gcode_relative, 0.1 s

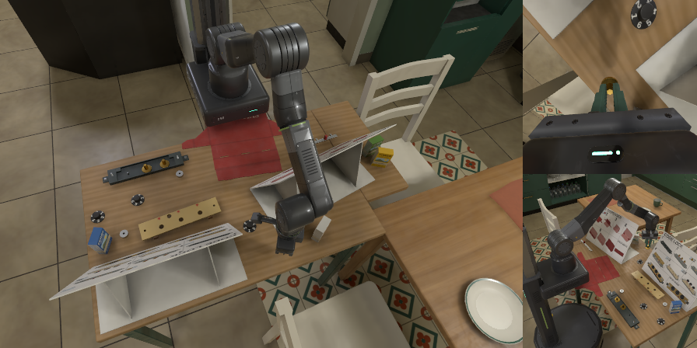R 698 -39 865, -1 0 -100, -87 49 0, 11. Base. Camera 967 -253 1770, -49 23 -84, 36 93 4

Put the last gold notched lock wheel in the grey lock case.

G91 G1 X0.0 Y0.0 Z0.0 A0.0 B0.0 C0.0 S0.3
